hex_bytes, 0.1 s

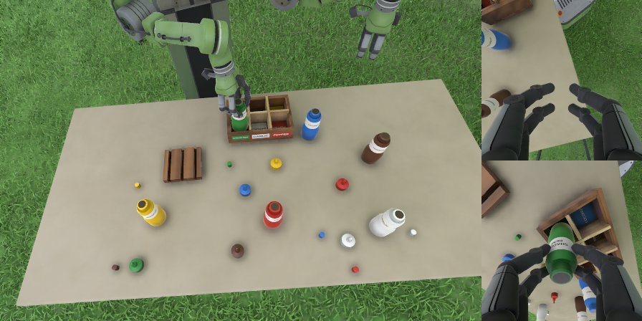R -44 688 565, 20 98 -10, 45 0 89, 30, tips 19 -24 146, 18 23 146, -18 22 146, -18 -23 146. L 373 620 721, -1 100 -1, 31 1 95, 22, tips 19 19 146, 18 -19 147, -18 -19 146, -18 19 147. Base. Camera 1595, -5 88 47, 100 5 0

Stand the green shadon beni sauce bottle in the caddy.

81880185F800800800E0180080080080082080D80081A80D8007E180D800800800800800800D32800800800800800800800800800800800800800800800
